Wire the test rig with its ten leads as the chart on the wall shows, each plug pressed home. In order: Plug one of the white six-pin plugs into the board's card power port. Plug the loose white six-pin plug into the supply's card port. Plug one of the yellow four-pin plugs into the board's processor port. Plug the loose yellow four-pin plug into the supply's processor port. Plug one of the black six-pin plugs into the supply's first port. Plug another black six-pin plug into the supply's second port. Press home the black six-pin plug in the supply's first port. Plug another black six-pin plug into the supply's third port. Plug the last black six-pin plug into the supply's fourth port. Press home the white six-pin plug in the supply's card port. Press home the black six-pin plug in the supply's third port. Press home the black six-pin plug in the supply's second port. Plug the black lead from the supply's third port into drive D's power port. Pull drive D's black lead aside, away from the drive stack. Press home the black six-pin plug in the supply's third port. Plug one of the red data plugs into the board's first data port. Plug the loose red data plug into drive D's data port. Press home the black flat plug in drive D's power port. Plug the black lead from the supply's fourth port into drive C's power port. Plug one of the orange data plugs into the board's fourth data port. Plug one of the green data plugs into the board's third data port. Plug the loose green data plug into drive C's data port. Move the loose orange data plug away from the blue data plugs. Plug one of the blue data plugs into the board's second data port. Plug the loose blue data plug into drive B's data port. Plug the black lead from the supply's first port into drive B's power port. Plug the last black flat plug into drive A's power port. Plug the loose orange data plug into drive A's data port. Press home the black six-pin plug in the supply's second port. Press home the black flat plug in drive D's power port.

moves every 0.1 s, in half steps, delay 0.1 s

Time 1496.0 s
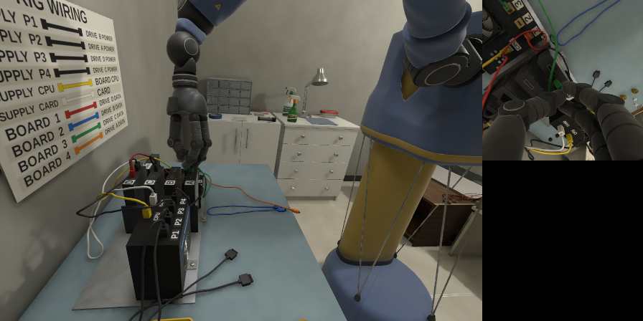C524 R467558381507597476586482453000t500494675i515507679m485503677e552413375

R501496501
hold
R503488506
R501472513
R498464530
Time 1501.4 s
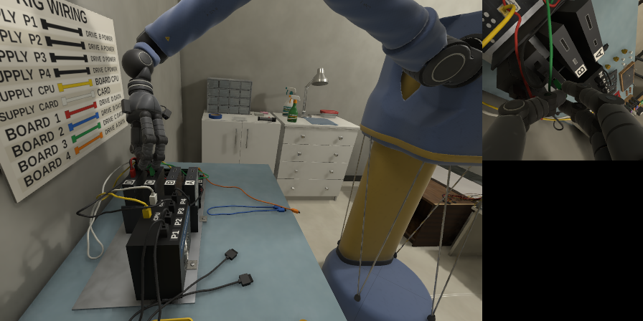C524 R443559377522583448574451454000t500494675i515508679m485503677e523434417

R501502504500508500500
R503502503499504501500
R504504501499498501500
hold
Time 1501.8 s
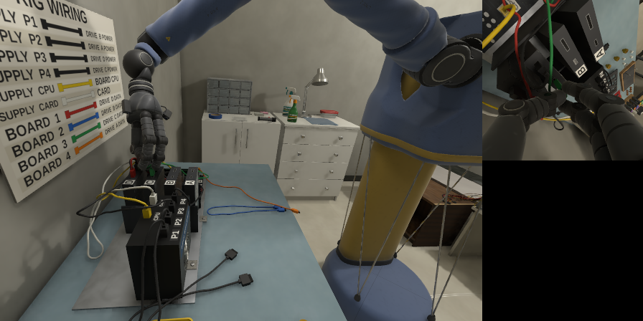C524 R443559377521582447574452454000t500494675i515508679m485503677e523433416

hold
R501504501501496499500
hold
R503504500500494500500
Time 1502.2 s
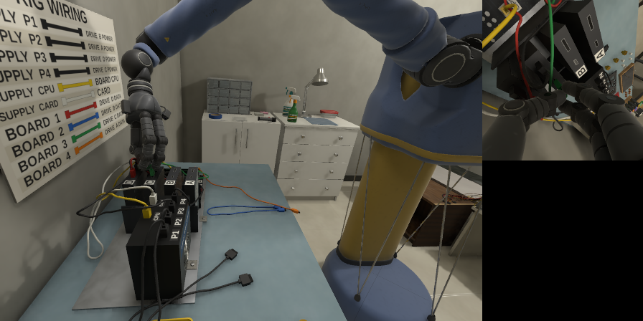C524 R442559377522583448575452455000t500494675i515508679m485503677e523435417

R504504501499492501500
R506504503500500500500
R504504504499508499500
R503506503499502499500
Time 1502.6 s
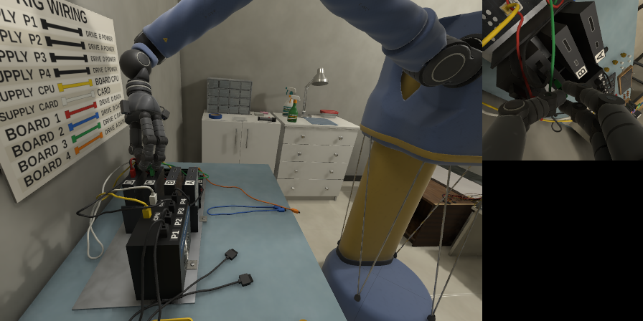C524 R443559377523583449575452456000t500494675i515508679m485504677e522435417

R501506501500494500500
R504506501500498500500
R504506501500506500500
R504506501500502500500
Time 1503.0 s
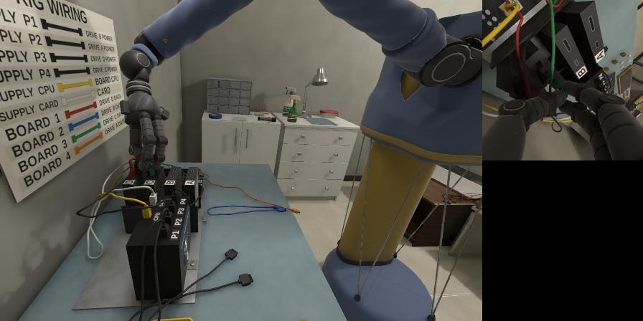C524 R443559377523582448575451456000t500494675i515508679m485504677e522436418

R506508503500494500500
R503508503500496500500
R503510503500502500500
hold
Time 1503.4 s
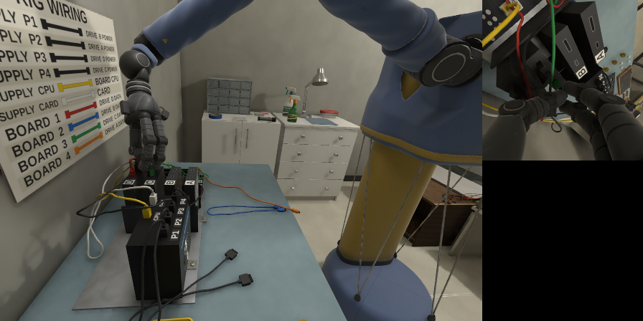C524 R442559377524582448576451457000t500494675i515508679m485504677e522436418

R504506501
hold
hold
R504506501500502500500
hold
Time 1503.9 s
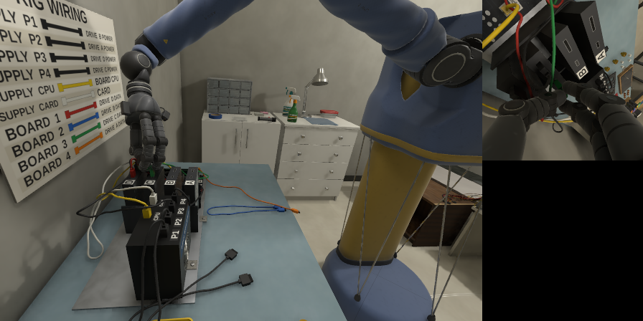C524 R442560377523582448575451456000t500494675i515508679m485504677e522436418

R504508501500500500500
R504510501500496500500
R506510503500498500500
R504512504500504500500
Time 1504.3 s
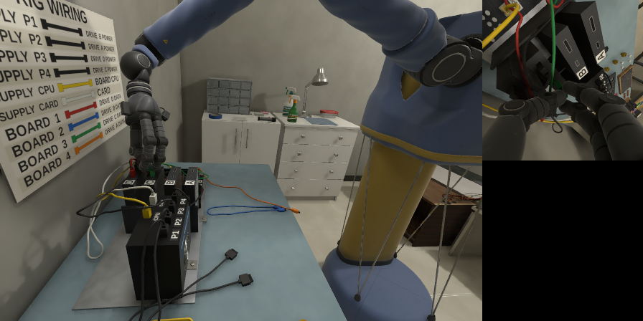C524 R443560377524582448576451457000t500494675i515509679m485504677e522436418

hold
R504508501500498500500
R504508501
R504508501
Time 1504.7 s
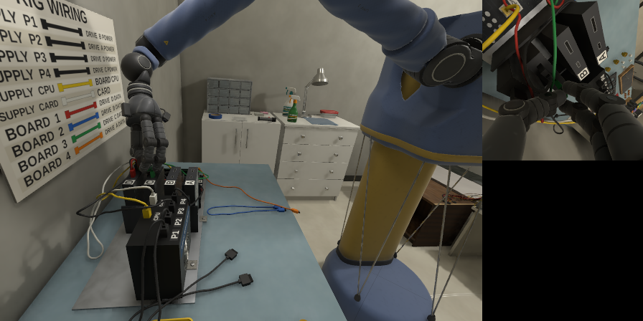C524 R443561377523582448575451456000t500494675i515509679m485504677e522436418

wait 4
R504510501
R504512501
hold
hold
R504508501t500499500i500494497m500498499
R504506501t500495501i500500498m500504500
R504502501t500489502i500506499m500511501
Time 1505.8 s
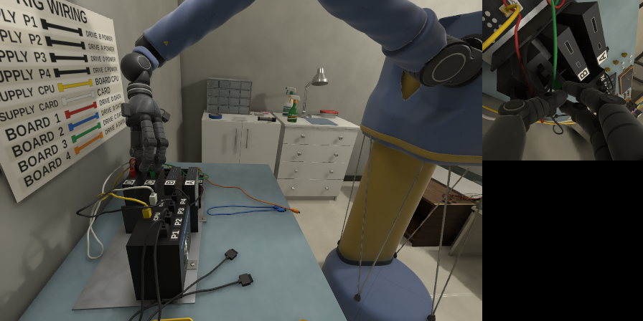C524 R443561377523582448575451456000t500494674i515509679m485504677e522437418

R504498501t500487502i500508499m500512501
R507490502t500486503i500508500m500513502
R508480503t500487503i500504500m500506500
R510472507t500489503m500502500
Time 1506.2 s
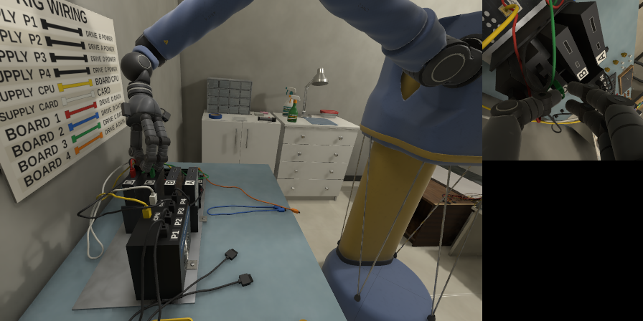C524 R443560377523582448575451456009t500485675i515517678m485517678e522436417

R510464510t500491502
R513456513
R515448516t500499501
R522442514t500505499
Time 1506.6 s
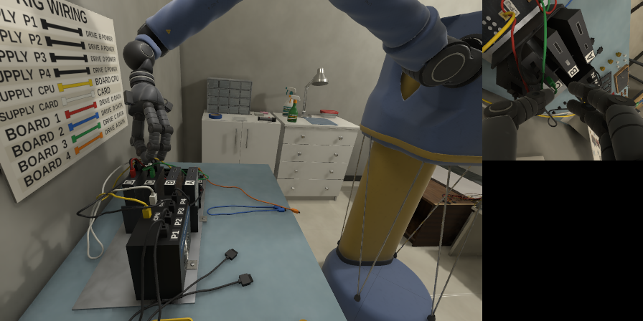C524 R445552379523582448575451456020t500475677i515517678m485518678e525430417

R527440513t500506499
R521462507
R508484503
hold
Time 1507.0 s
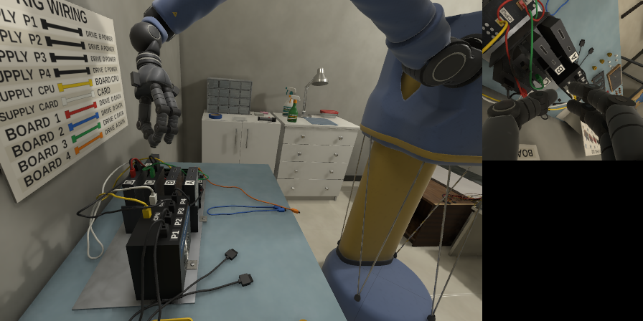C524 R449543381523583448575451456014t500481677i515517678m485518678e529421415

hold
R530490510504486501500e500502497
R558480519508472503500e513482490
R565478518511466506500e514480483
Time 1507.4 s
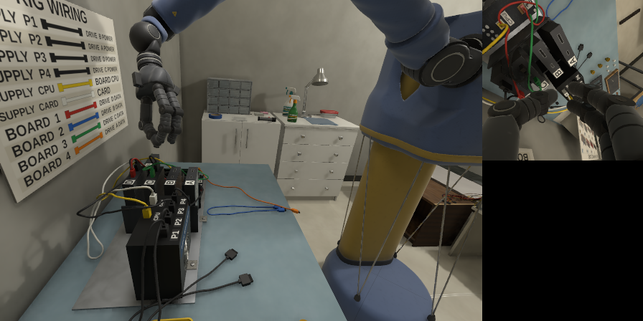C524 R452542382526584452579453460014t500481677i515517678m485518678e530421414

R559488518513464504500e512490480
R551500515513464504500e509496477
R545506515510464504500e509502466
R544508513510464504500e512502461
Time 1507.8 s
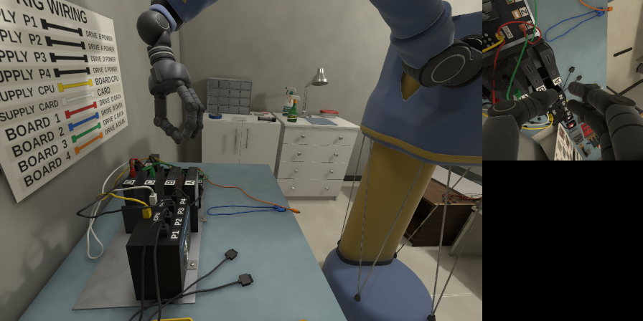C524 R464541385533588466588458478014t500481677i515517678m485518678e536413408

R542510512511464506500e517498458
R544510510510464507500e522504442
R544510510508464509500e526514424
R542512512508464509500e529518418
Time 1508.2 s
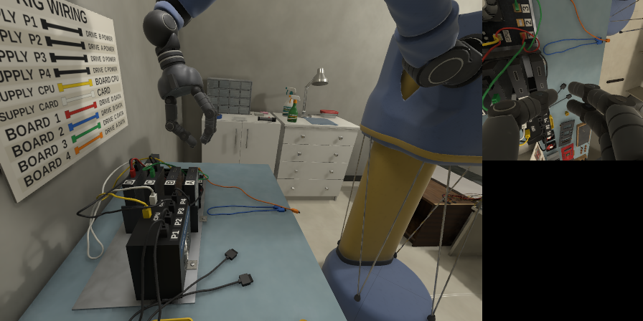C524 R473544388536592481593464500014t500481677i515517678m485518678e542411396

R542512512508466509500e532512427
R541512513508466509500e538506433
R542510512507464510500e542514426
R542510512506464511500
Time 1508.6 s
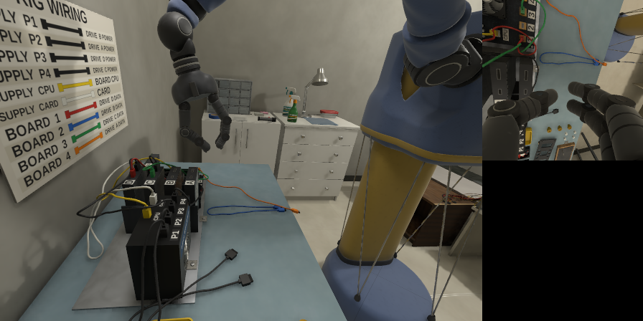C524 R482548390532594495592469523014t500481677i515517678m485518678e552411378

R542510512506466511500
R542512512506466511500
R542512512506466511500
R544512513504466510500
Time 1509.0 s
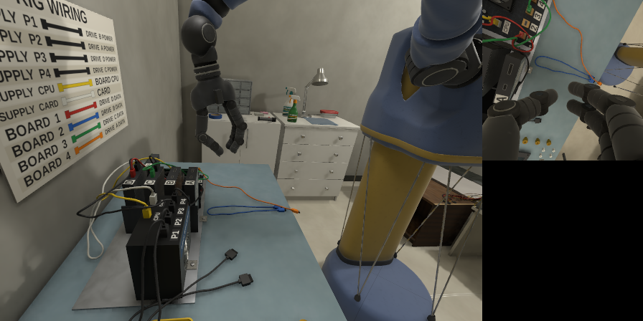C524 R491551392524597506586476546014t500481677i515517678m485518678e565415358

R544510513503466511500
R542512515503466511500
R541510513503468511500
R525506509501480507500
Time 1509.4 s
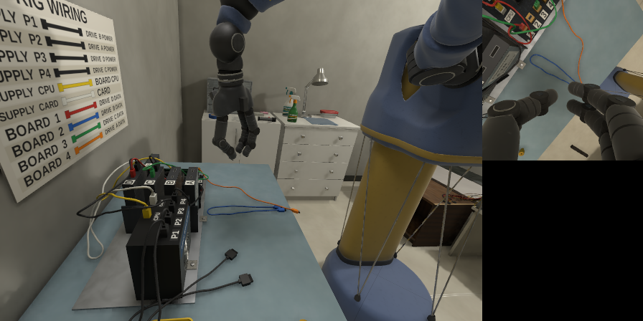C524 R499554395513598513573482566014t500481677i515517678m485518678e578423341

R510500504
hold
hold
hold
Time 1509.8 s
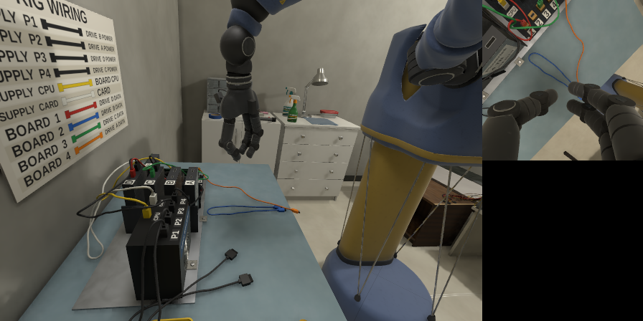C524 R501555396510598514569483570014t500481677i515517678m485518678e583426336

Rt500490504i500510504m500510504
Rt500469507i500534507m500534507
Rt500447505i500551504m500554504
Rt500443497i500558496m500553497
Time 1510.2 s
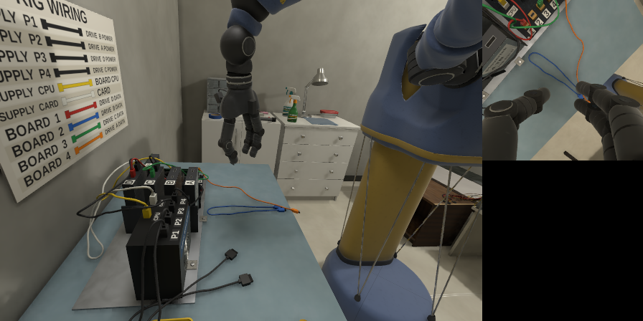C524 R501555395510598514569483570056t500460683i515539684m485539684e583426336

Ri500542493m500540493
Rt500478493m500523494
Rt500489496m500511497
hold
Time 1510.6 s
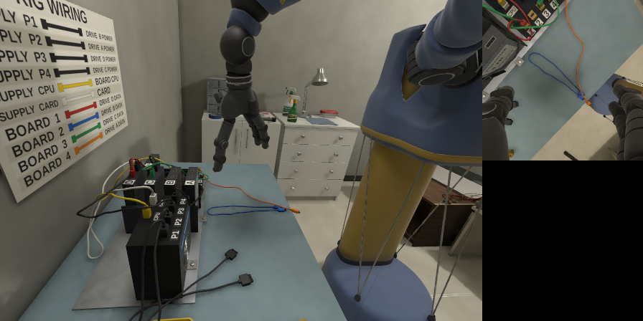C524 R501555396510598514570483570152t500411678i515589678m485589679e583426336

R507500502500496500500t500504500i500496500m500497500
R532522505499484504500t500513500i500488500m500488500
R559546509498472510500t500512500i500488500
R572558511500468511500t500510499i500489499m500490499
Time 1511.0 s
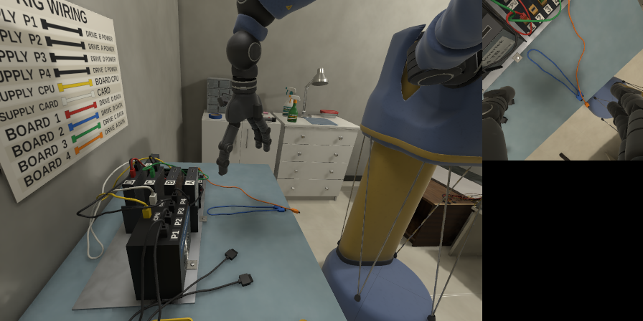C524 R505559396507599514564484575142t500417677i515581679m485581679e585428334

R576558509500466511500t500507500i500489500m500490500e550556451
R573558512497466511500t500506500i500489500m500489500
R573558512497466511500t500506500i500488500m500489500
R572560514496466510500t500507500i500489500m500489500
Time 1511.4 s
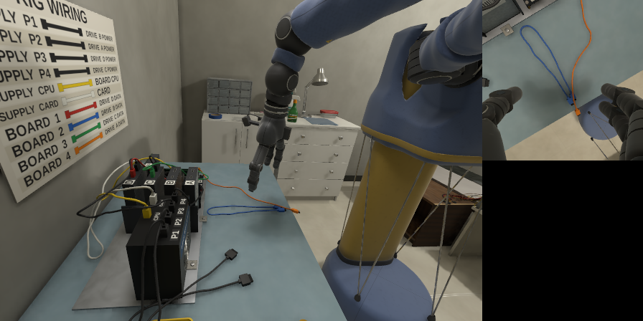C524 R521572398495599513544490589119t500426677i515567678m485569678e598439323

R573558509496466510500t500507500i500488500m500489500
R572558511496466510500t500508500i500488500m500489500
R572558511493466510500t500509500i500488500m500489500e509546483
R573558512493468510500t500509500i500488494m500489498e497544491
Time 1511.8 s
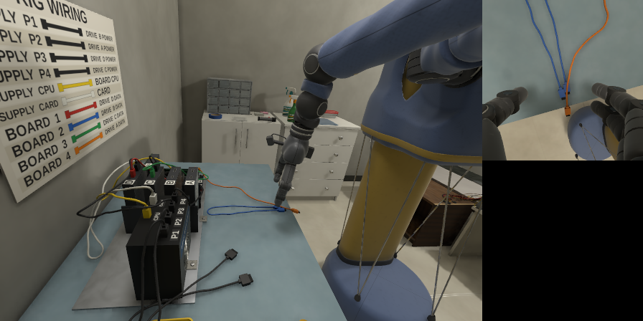C524 R536586399485599507519496598095t500436677i515552678m485555678e605450316

R568554512494470508500t500509500i500488488m500488493
R542532509496480504500t500509500i500488483m500488487
R516510504t500509500i500489488m500488485
Rt500511493i500490494m500489489
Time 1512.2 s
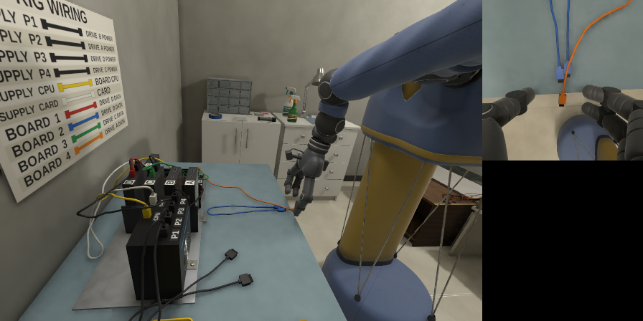C524 R547595401479598501501500600067t500447677i515535663m485538668e604458314

Rt500512487i500491498m500490494
Rt500512483i500494499m500492498
Rt500511489
Rt500509494m500497500
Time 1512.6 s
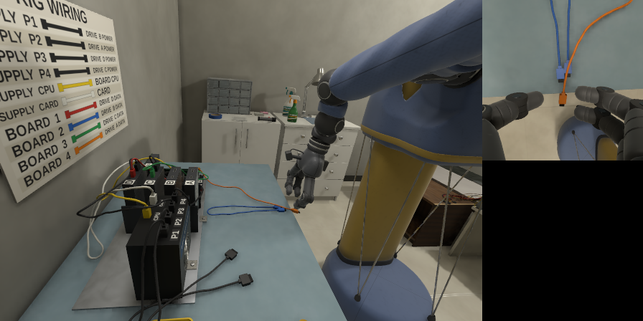C524 R547596401480598500502500600040t500463662i515526660m485527660e604458315

Rt500507498i500499500
Rt500505500
Rt500494503m500499500
Rt500503500i500498500m500498500
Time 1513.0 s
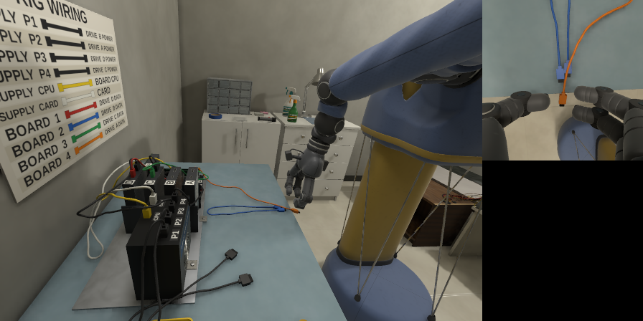C524 R547596401480598500502500600031t500471659i515525660m485525660e603458315

R503514503496502501500t500504498m500498499
R504536504491504503500t500504498m500499500
R503544506493504504500t500504498i500498499m500498499
R499534504494504503500t500508497i500494498m500493498
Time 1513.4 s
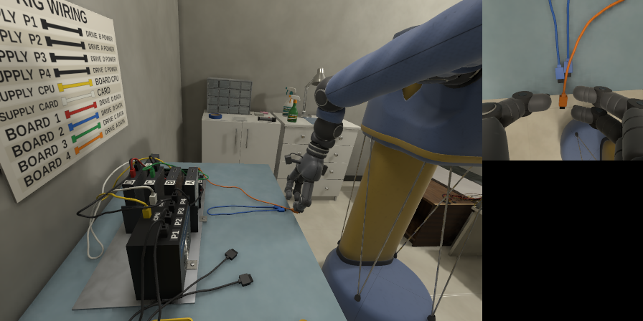C524 R547601401479598498504503600027t500473658i515523660m485523659e600461316

R499524501t500500501i500500501m500500501
R500518503499500501500t500499502
R500508503
hold
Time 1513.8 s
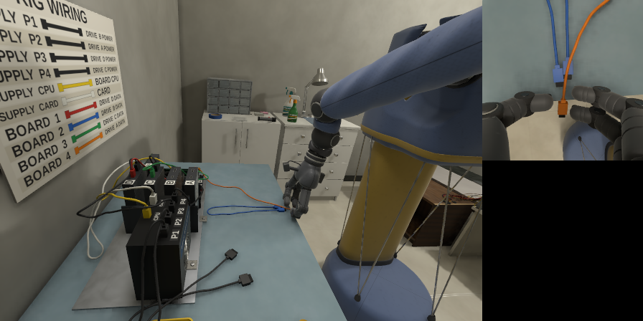C524 R546607401478597496505505600024t500476658i515522660m485522660e597467316

Ri500501500m500501500
hold
hold
Rt500500501
R504500501
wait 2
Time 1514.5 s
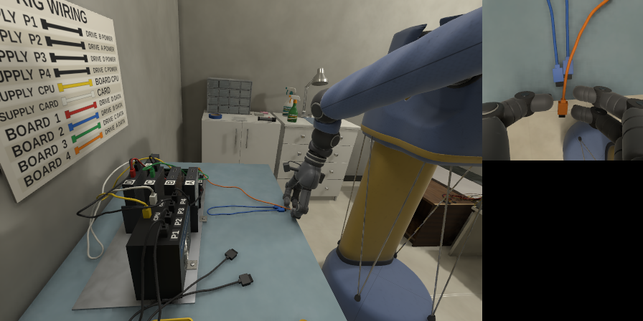C524 R546607401477597496504505600024t500476658i515523660m485523660e597468316

hold
Rt500504501i500495500m500495500
hold
Ri500495500m500495500
Rt500503500i500495500m500495500
Ri500495500m500495500
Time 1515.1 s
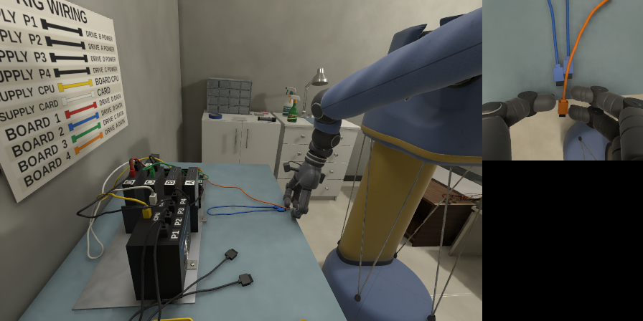C524 R547607401477597496504505600016t500480658i515518660m485518660e597468316

Rt500503500i500495500m500495500
Rt500503501i500495500m500495500
Rt500503501i500495500m500499500
Rt500498501i500495500
